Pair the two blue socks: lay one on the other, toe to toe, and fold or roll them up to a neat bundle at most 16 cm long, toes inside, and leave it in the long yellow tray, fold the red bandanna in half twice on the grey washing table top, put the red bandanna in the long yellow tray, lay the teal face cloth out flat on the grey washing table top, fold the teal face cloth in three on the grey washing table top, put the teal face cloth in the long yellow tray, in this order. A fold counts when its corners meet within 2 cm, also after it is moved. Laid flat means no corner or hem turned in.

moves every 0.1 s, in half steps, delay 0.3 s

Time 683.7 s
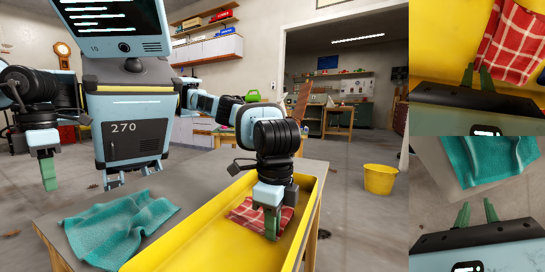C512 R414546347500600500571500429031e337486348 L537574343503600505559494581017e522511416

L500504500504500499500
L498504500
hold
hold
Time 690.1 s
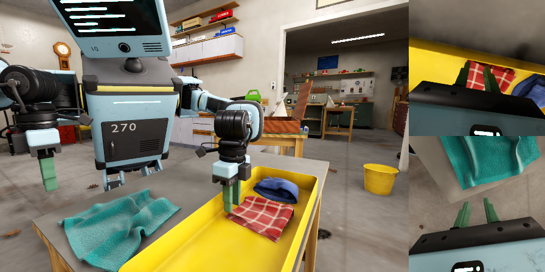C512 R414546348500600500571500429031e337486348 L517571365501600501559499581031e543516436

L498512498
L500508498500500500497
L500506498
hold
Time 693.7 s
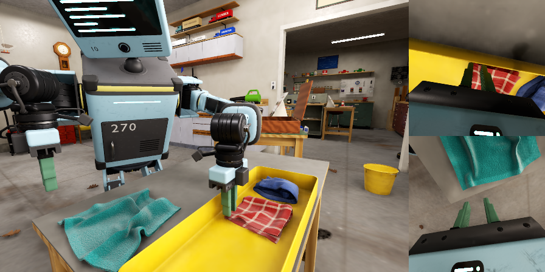C512 R414546348500600500571500429031e337486348 L515571362502600503559497581018e540516433

L497482492498500502500
L499490494
hold
L500498500
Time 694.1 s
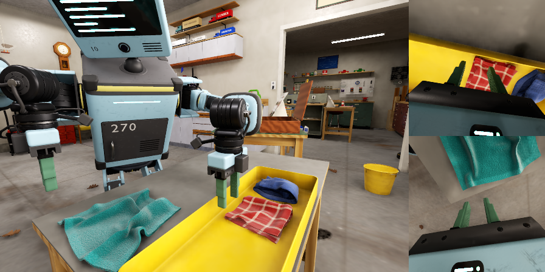C512 R414546347500600500571500429031e337486348 L514563360500600501559499581050e540513432

hold
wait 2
L500488500
L498472502500498500497
L485456504500490500500
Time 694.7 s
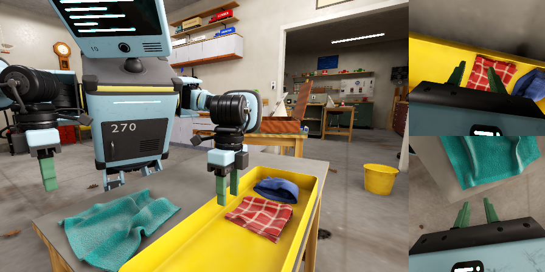C512 R414546348500600500571500429031e337486348 L514562360500600500559500581050e540512432

L468450510500478500496
L441454516500458500500
L418466523500440498495e486490484
L401480529500430498500
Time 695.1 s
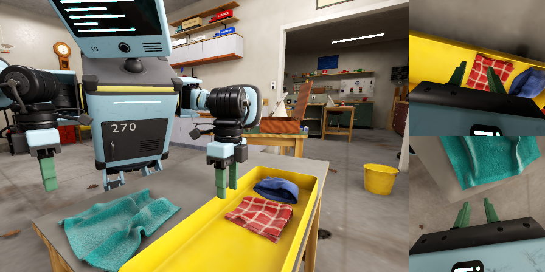C512 R414546348500600500571500429031e337486348 L513556360500600500556500583047e540510431

L395490530498424500494
L393502531498422500500
R500502498 L393510531498420500500e458514468
R504508488500496500500 L391516529498420500500e460488466
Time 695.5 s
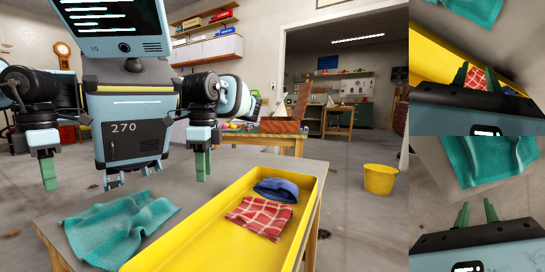C512 R414546348500600500571500429031e337486348 L497548364501600499519500598038e537508428

R507518477498492498500 L393522529498422502500e457478464
R507536467496486497500 L401532529498428502500e452496467
R503550464497482495500 L412538524498434502497
R500548472497484495500 L435534519498450502500
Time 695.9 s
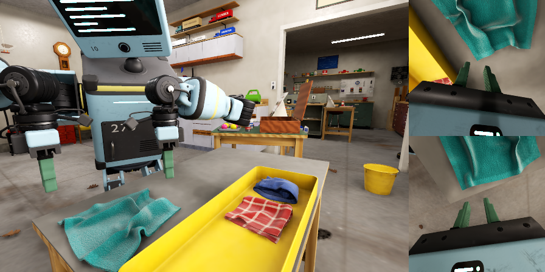C512 R414546347500600500571500429031e338486348 L476549370502600498468503595032e529510421

R498536484496488497500 L458526512500468502500
R499520494 L481514505500484500500
R500506498
L500500500
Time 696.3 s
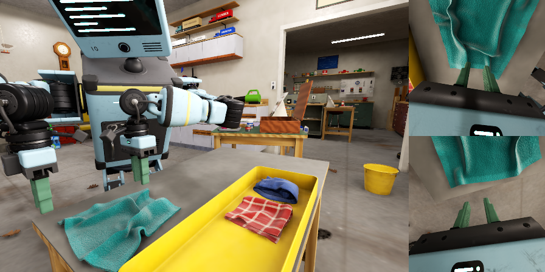C512 R415555340503600498579497438031e338490347 L454557376503600497424504565029e519512415

hold
B499500500
R500500500 B490502500
B476505500
B463508500
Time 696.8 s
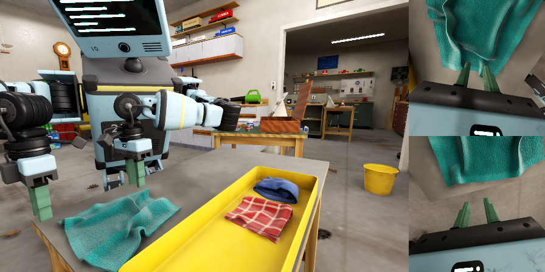C512 R415558339503600497580496441031e338491347 L452559377504600497419504559029e517513414

B456510500
B460509500
B472506500
hold
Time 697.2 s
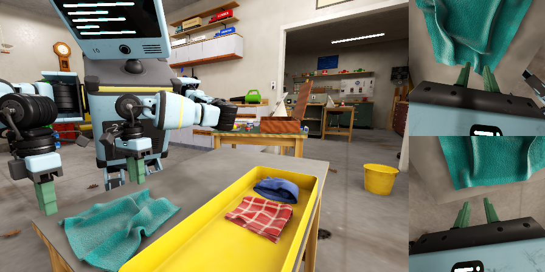C512 R413558347503600497580496441031e335491356 L449559385503600498419504559029e514513423

hold
hold
hold
R499498504500498500500
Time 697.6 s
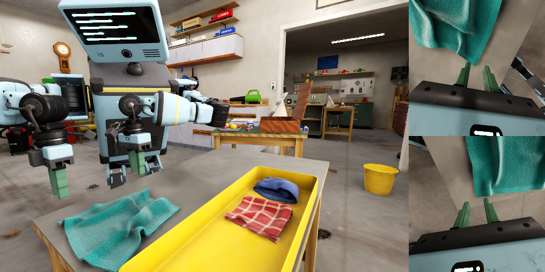C512 R408557361503600497580495441031e331491369 L445559399504600497420505559029e510513435

hold
hold
hold
hold
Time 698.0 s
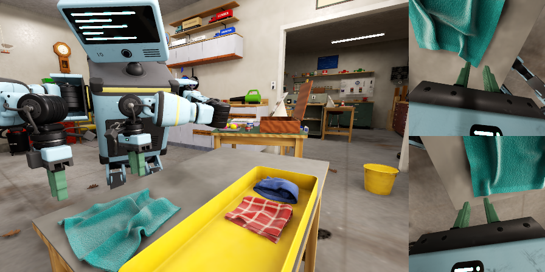C512 R409558359503600497581496441031e331491368 L445559397504600497419504559029e510513434

R504524503500502500500 L501524504500508500500
R507550505500504500500 L505550507500514500500
R509556505500506500500 L507556507500516500500
R507550505500506500500 L507550507500516500500
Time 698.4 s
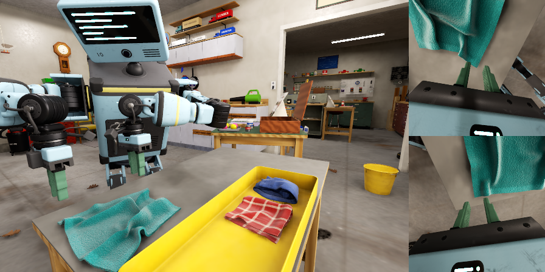C512 R409558359503600497581496441031e331491368 L445559397503600497420504559029e510513434

R505544505500506500500 L503544506500516500500
R504538503 L501540504500516500500
R500526500500502500500 L502526500500510500500
R500516500 L502516500
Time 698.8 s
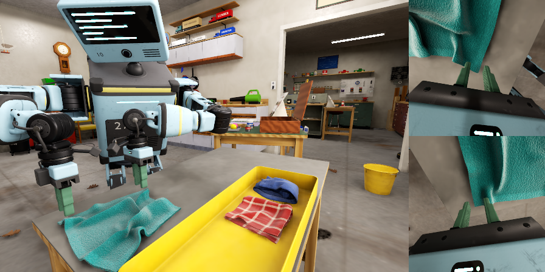C512 R411570360503600497578496438031e334496367 L446571399503600497428504569029e512519437

R500508500500500498497
R500504500
R498504500500500500500 L500504500
hold
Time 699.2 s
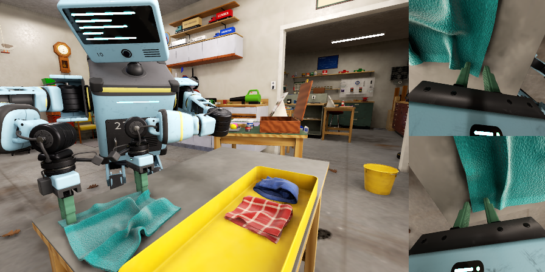C512 R411575361503600497577496437030e335499366 L447576399503600497432504573029e512521438

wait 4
R500506500500500502493 L500504500500500500493
R500506498 L502504498
R502506498502500502492 L503504496502500500486
R505504497 L505504495
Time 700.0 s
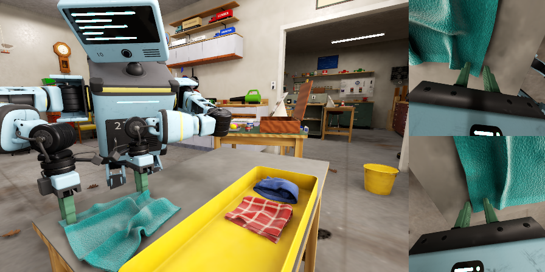C512 R411575361504600497577495437028e335499366 L447576399503600497432505573029e512521438

R505506497502500500495 L505504495500500500492
R505506495 L507504493
R505504495500500500495 L505506495
R507506493 L507506493502500500495
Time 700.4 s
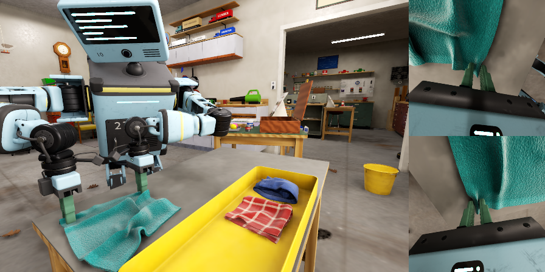C512 R412575360503600497577495437013e336499366 L447576398503600497432505574015e512521438

R505506495 L507504495
R505504497 L505504495
hold
hold
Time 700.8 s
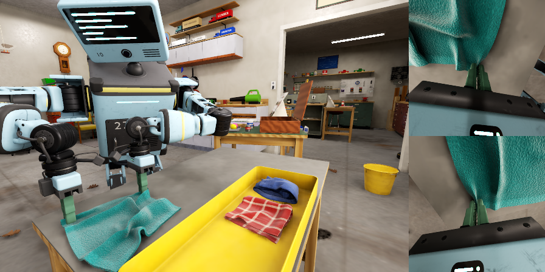C512 R413575359504600497577495436005e337499366 L448576397503600496433505574005e513521438

hold
R505490497 L506490499500498500500
R509472493 L510472497
R518446490502498502500 L517446494500496500500
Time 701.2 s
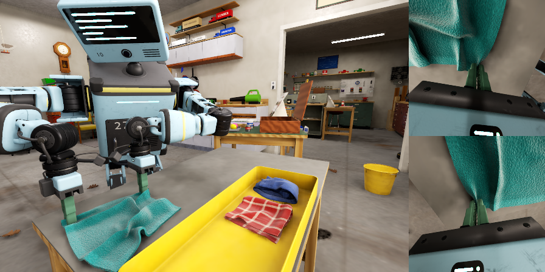C512 R414575359504600497577495436005e338499365 L449576397503600497432504574005e513521438

R526424489 L523424493500496500500
R532408484500500498500 L529408492498496498500
R539404481497498495500e523456495 L538404491497494495500e522436499
R552400477491498491500e527452496 L548400487493492491500e526408502
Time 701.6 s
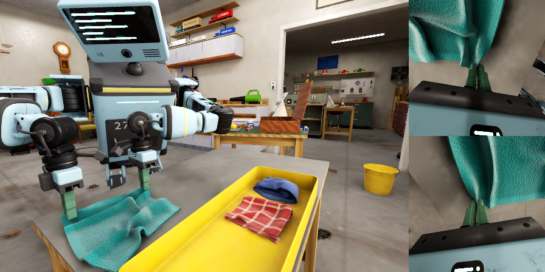C512 R416569357503600497577496437004e339497365 L451570396503600497431504572005e515518438

R562398472488498484500e529456498 L559398482488492484500e525388508
R571396468485498480500e531460498 L566396479483492479500e522386515
R573396466483498477500e533462498 L570396479483492477500e523390523
R575394466481498477500e534464501 L572394478483492477500e518396531
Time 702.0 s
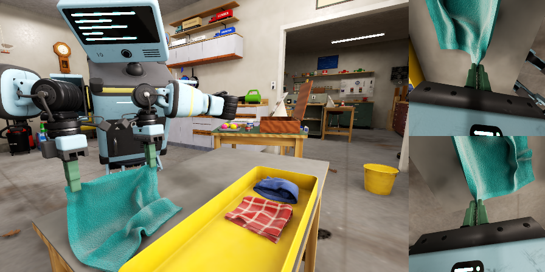C512 R424548353507600495578491438004e344488364 L459549394506600494428509569005e520504438

R575396466481498477500e538464501 L574396478483492477500e511400536
R580406465483498477500e546468502 L578404477483492479500e513414540
R586420462485498480500e556474502 L583418473483492479500e515440538
R595436459486498482500e568480503 L594434467484494482500e519464535
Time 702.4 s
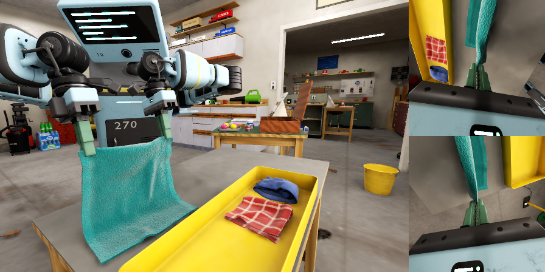C512 R440525347522596483576472441004e352480364 L474526389523596482428529563005e524480443

R599450457486498484500e578486505 L598450465488496484500
R599458459486500486500e580488509 L598458465488496486500
R590464462488500486500e577494511 L589464468488496488500
R567474471491500489500e557498510 L566472477491498491500
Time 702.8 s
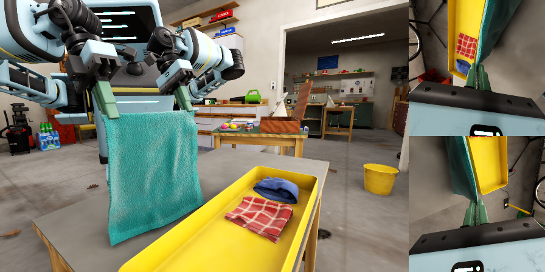C512 R459507339537589474572455446004e364474364 L492508383537589473430546554005e527466451

R539486481495500493500e535500507 L542484486495498493500
R518492488e520496505 L521492493
R507498493 L508498497
R501502496498502500500 L502502498500500498500
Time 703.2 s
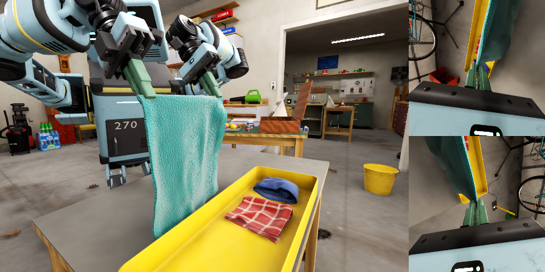C512 R478499332545584468567445451004e381472367 L511500377545583467433555549005e531464457

hold
hold
hold
R497502495
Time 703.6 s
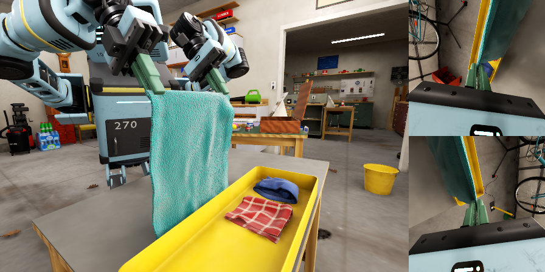C512 R481497331546582467567443451004e383471368 L514498376546582466434557548005e532464457

hold
hold
hold
hold
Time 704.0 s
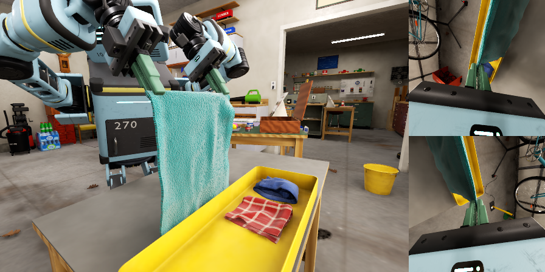C512 R481498331546582467566443451004e383471368 L514498376547582466434558548005e532464457

hold
hold
hold
hold
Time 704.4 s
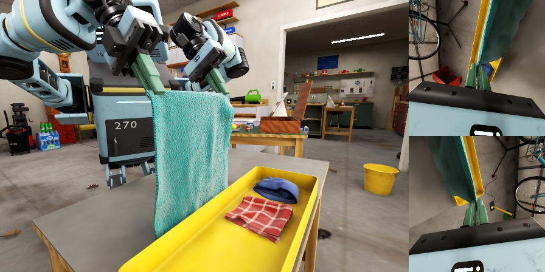C512 R481498331546582467566443451004e384471368 L514498376547582466434558548005e532464457

hold
hold
hold
hold
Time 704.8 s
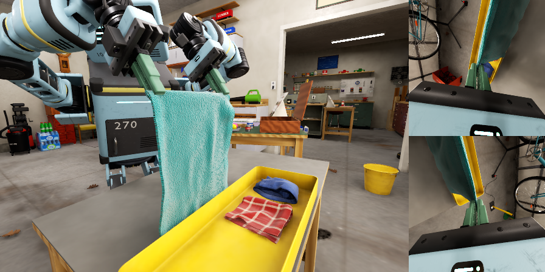C512 R481498331546582467566443451004e384471368 L514498376547582466434558548005e532464457

hold
hold
hold
hold
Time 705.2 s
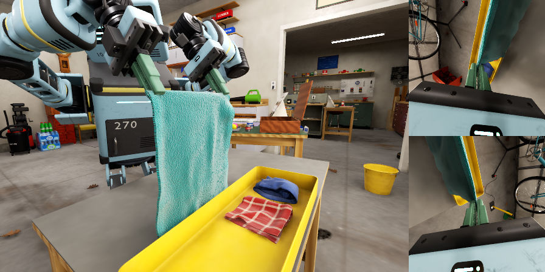C512 R481498331546582467566443451004e384471368 L514498376547582466434558548005e532464457

hold
R488514502502500502500 L491514507502500502500
R479526509503500505500 L482526514503500505500
R467544520507500509500 L469544522507500509500
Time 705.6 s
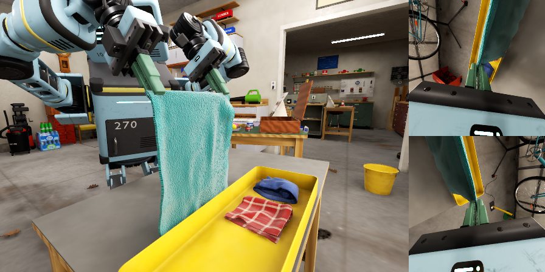C512 R481498331546582467566443451004e384471368 L514498376547582466434558548005e532464457

R454562528508502513500 L457562530510500512500
R445576535510502516500 L448576537510500514500
R438584540510500514500e449522487 L444584543510500514500
R435588543510500514500 L439586546510500514500
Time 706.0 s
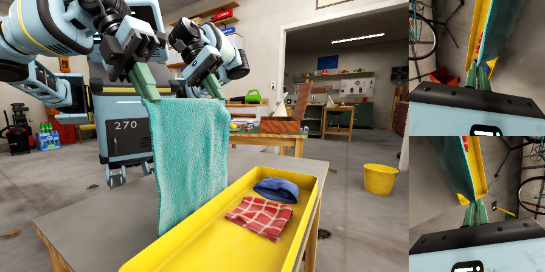C512 R478502333544584469568446450004e380473366 L510503379544584468432554549005e532466457

R433590545510500514500 L437588548510498514500e500534486
R431590545510500514500 L437588548510498512500e496532483
R431590547510500516500 L437590548512500512500
R431588547510500516500 L435588547512500514500
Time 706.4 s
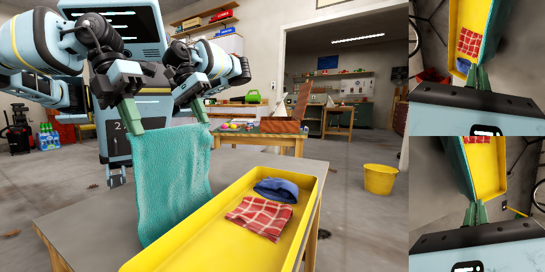C512 R466519342536590475573456447004e370478364 L499520387535590474428544553005e534474455

R431588547512502516500 L435588549512500516500
R431584547514502518500e466526499 L435584549514500518500
R431584549513500520500e474522500 L435582549515500520500
R431580549515500522500 L434580551515500520500
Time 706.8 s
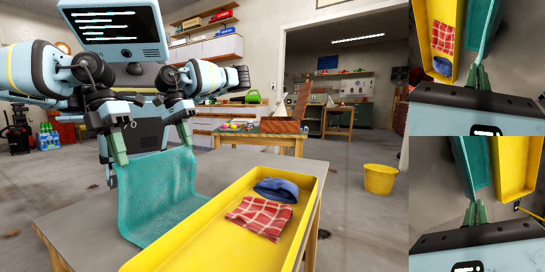C512 R452537351527594481576467445004e361485362 L485538396528594480424534555005e533482451

R431578549515500522500 L435578549515500520500
R433574547515500520500 L435574547515500520500e488554488
R433570547514500518500 L437570548516500518500
R437560546510500516500 L441558546512500514500
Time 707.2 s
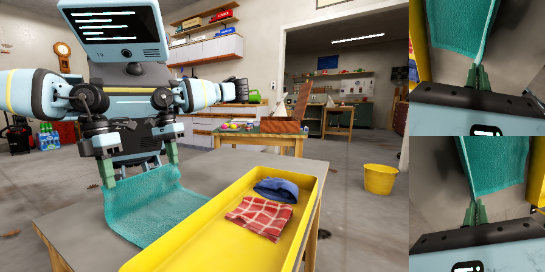C512 R439554361515598490580482442004e355491362 L472555406515598489420518557004e531493448

R442546540507500511500 L446544543507500509500
R449532535e471506506 L450532537
R455524532e467506507 L457526534
R466516524e475506507 L468518526502502502500
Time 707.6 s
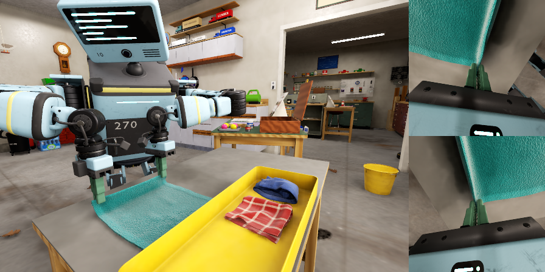C512 R426568371502600499581497441004e350497362 L459569416503600499419503558004e528504445

R478512515 L477510517
R487506506 L488508510
R494502503 L495504507
hold
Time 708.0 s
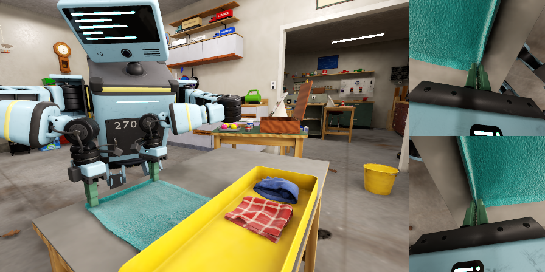C512 R417574377501600500581499441004e344499364 L450575422501600499419501559004e524509442

hold
hold
R496502501 L497504504502500500509
R496502501502500502510 L495504503502500500510
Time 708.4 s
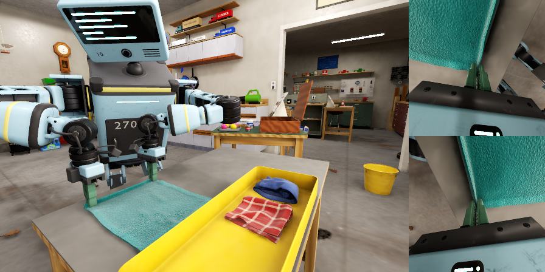C512 R416574378500600500581500441004e343499364 L449575423500600499419501559004e523510442

R494502503502500502509 L493504505502500500508
R493502505500500500511 L493504507500500500509
R491504507 L491504509
R489502507500500500514 L489502509502500502513
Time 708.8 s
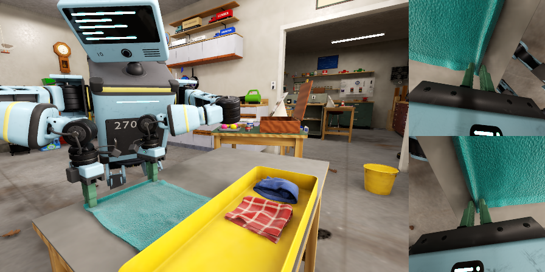C512 R415574378500600501581501441014e342499364 L449575423501600500419501559014e522510442

R489494507 L489496507
R491484507 L491486507500500500500
R497468508 L491468505498500498500
R499456506498500498500 L492456501498500498500
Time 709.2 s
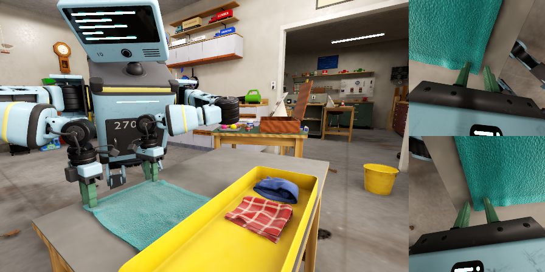C512 R413574379500600500581500441031e341499365 L447575425500600500419500559031e521511441

R501460504497500495500 L494460497499500496500
R504472503497500495500 L497472495497500495500
R504484503 L499484496
R502494500
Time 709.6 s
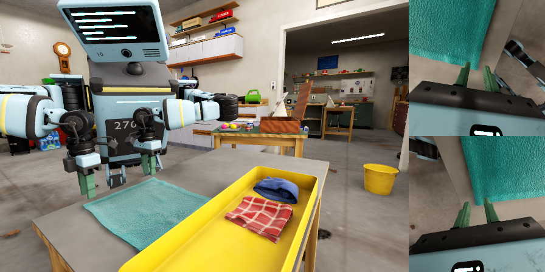C512 R412567381501600499581499441031e339496365 L445568425502600499419502559030e520507439

R502498500 L500498500
hold
hold
hold
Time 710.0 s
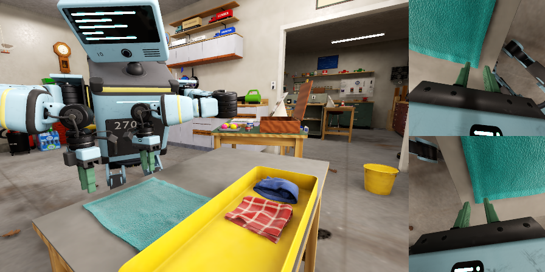C512 R413564381503600498581497441031e338495365 L445565424503600497419504559030e519505438

R502522498500502500500 L503522496e500504500
R504544499 L507542495
R504548499e511516495 L507546495500502500500
R504538499 L505538497
R502526500 L500528498
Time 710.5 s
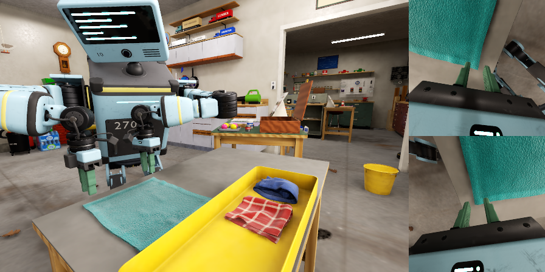C512 R413567381503600498580497441031e338496365 L445568424503600497419504559030e519505438

R500516500 L500516498
hold
L500504500
hold
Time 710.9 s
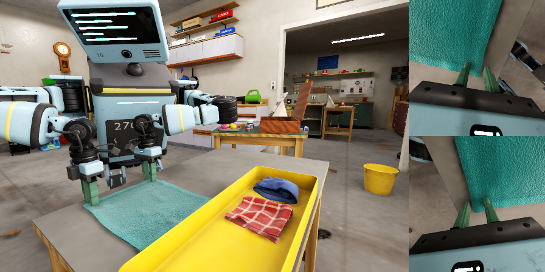C512 R414574381503600498580497441031e340499364 L446576424503600497420504559030e519510439

hold
R498502500500500500500
R498504500
R500504500500500500492 L500504500500500500492
L502504498
R502504498500500500487 L505504497502500500485
